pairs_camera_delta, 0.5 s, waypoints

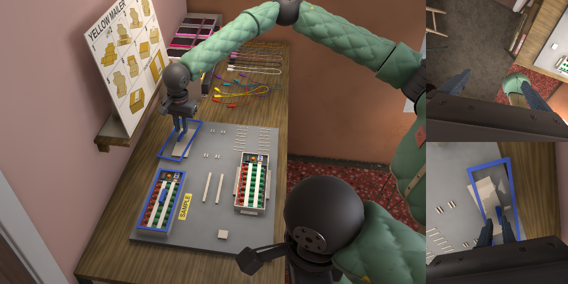R -111 -46 1239, 2 75 66, -95 -19 25, 19. L 129 236 542, 2 74 67, 4 -67 74, 110. Camera 865, -2 -74 -67

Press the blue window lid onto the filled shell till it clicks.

R: position x=-4 y=+0 z=+5 rotation rx=+0.2 ry=-0.2 rz=+0.2 | L: position x=+0 y=+1 z=-1 rotation rx=+0.0 ry=+0.0 rz=+0.0
